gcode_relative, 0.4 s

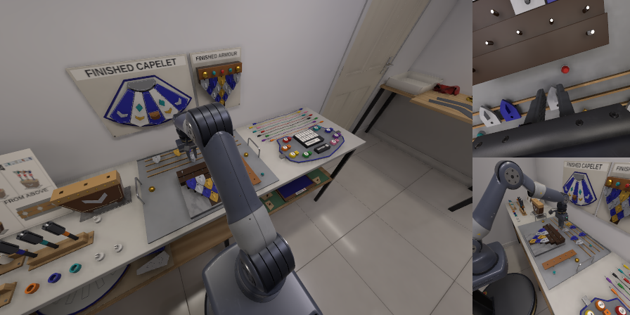R 635 38 78, 3 1 -100, 1 100 1, 21. Base. Camera 12 115 675, 61 -33 -72, -48 -88 0

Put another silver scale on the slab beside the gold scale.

G91 G1 X29.9 Y-2.7 Z-17.5 A-0.2 B2.0 C0.4 S21.3
